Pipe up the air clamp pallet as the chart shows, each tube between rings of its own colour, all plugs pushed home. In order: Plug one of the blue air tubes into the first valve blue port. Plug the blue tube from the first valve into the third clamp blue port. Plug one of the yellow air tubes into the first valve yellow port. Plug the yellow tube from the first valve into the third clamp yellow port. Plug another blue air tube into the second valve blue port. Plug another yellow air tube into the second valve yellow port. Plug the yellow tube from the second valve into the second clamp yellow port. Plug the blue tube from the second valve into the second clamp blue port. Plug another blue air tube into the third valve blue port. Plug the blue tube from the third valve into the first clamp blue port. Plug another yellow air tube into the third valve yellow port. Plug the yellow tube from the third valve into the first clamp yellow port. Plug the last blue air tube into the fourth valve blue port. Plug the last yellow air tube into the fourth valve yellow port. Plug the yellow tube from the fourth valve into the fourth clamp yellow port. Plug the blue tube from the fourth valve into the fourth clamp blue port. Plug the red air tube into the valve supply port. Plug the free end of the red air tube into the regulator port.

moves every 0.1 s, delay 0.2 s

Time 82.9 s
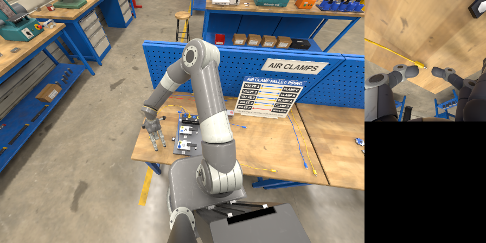C559 R443709354486599493545500411026t500474658i530624657m500524660r470625657e511561348

R503484522505531500500
R503483523505530500500
R503483523505530501500e481481473
R503482521504531501500e482483474
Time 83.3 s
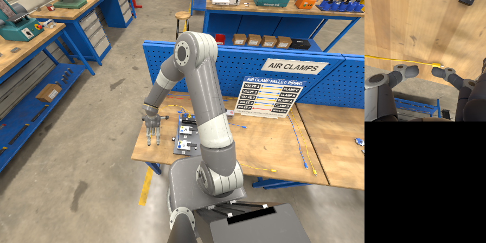C559 R445703364486599507500507400026t500474658i530624657m500524660r470625657e504552338

R502480520503531501500
R502479521503530502500
R502479520503530502500
R502479517502530502500
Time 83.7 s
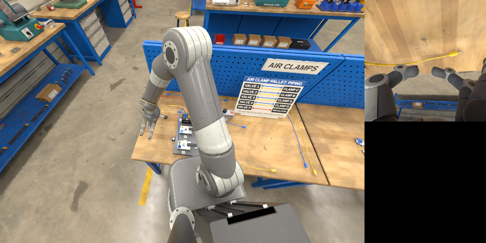C559 R446694374489598518454511412026t500474658i530624657m500524660r470625657e498545328

R501479516502530502500
R500480515502531502500
R499480514501531502500
R499480511501530502500
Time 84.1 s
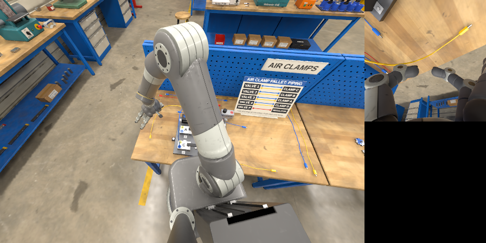C559 R446685382496597525418511444026t500474658i530624657m500524660r470625657e494541321

R499481510501530503500
R497482509501530503500
R496483507501530503500
R495485505501530502500
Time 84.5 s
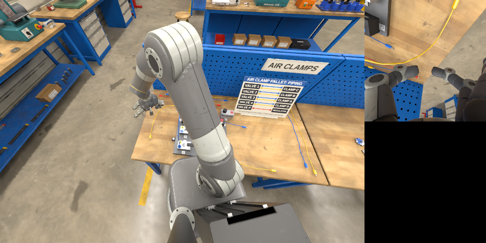C559 R446676386503597526401507488026t500474658i530624657m500524660r470625657e491540316

R495486503501531502500
R494488502502531502500
R493490500502530502500
R492494497501530502500
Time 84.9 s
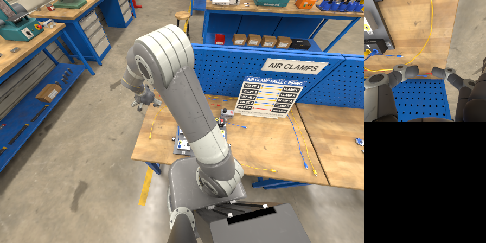C559 R444670388512596524406503535026t500474658i530624657m500524660r470625657e486541313

R492497496501530502500
R491499495501530502500
R490501492501530502500
R490504491501530501500
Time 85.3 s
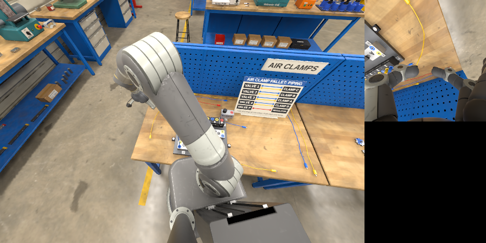C559 R440668386519597518433499574026t500474658i530624657m500524660r470625657e479544312

R490507490501531501500
R490511489502531501500
R491513488501530501500
R491515487501530502500
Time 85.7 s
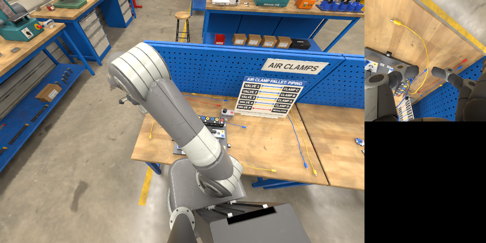C559 R436671381524597510475496597026t500474658i530624657m500524660r470625657e472550311

R492517487501530502500
R493520486501530501500e485514498
R493521486501530501500e485514498
R494523485501531501500
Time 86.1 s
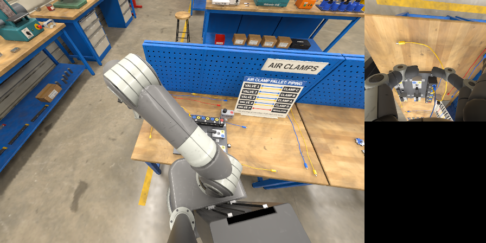C559 R432679375524597500522494597026t500474658i530624657m500524660r470625657e465556311

R497524485501531501500
R499525484501530501500
R501526484501530501500
R503527484501530501500
